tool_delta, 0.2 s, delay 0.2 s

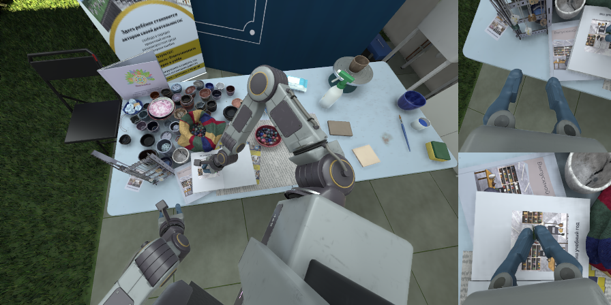R -108 682 186, -58 82 -4, -38 -22 90, 1. L -207 577 6, -40 74 54, 92 34 21, 34. Base. Camera 738, 0 93 36, 100 0 0

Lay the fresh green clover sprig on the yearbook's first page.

R492496513500501500499 L500500500500500500500 B500500500
